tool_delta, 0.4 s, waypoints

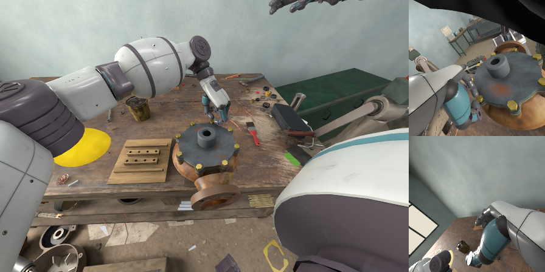R 280 49 661, -88 38 -30, -32 2 95, 84, tips 21 6 153, 30 110 155, 6 110 155. L 44 377 422, 1 100 -4, -74 4 67, 2, tips 22 -41 132, 28 -70 136, 9 -56 79. Base. Head -38 48. Camera 556, 0 74 67, 100 0 0

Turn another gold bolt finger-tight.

R501501501500500500499t500500500i500500500m500501500 L506503500499500502498t501500500i501500500m500500500 B500500500
